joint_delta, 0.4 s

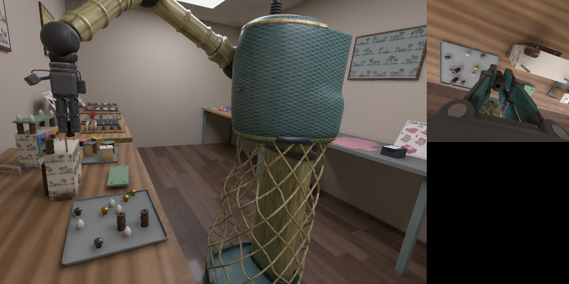R joints 122 5 40 86 -46 -54 53, 800 48 256, 0 -1 -100, -2 -100 1, 16. Torso joints 805. Base. Camera 719 800 394, -45 -86 -25, -89 45 6

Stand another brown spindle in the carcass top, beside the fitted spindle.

R512552491495493474453484 B500500500
